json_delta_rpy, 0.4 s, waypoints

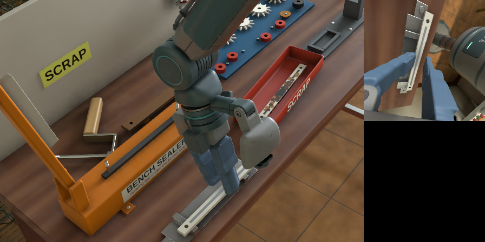R 389 209 47, -28 -13 -95, -87 -38 31, 22. Base. Camera -109 459 740, 68 -24 -69, -41 -91 -8

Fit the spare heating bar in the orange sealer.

{"arm": {"position": {"x": 0.5, "y": -2.3, "z": -0.1}}, "base": {"forward": -0.1, "left": 0.0, "turn_left": 0.0}}
